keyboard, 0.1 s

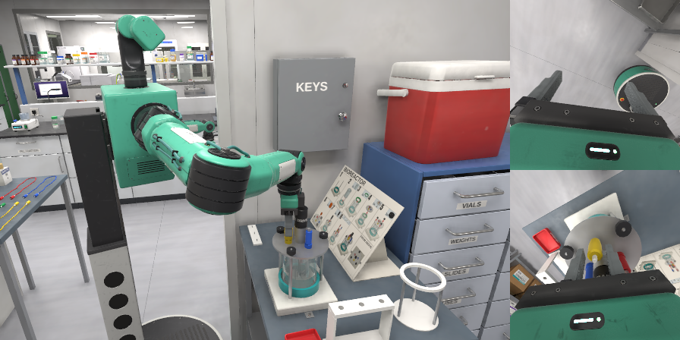R 91 498 834, 1 100 -1, 7 1 100, 36. L -284 605 1827, 0 100 0, 44 0 -90, 110. Base. Camera 736, -1 35 94, 100 2 0

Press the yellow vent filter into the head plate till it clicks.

R> r10
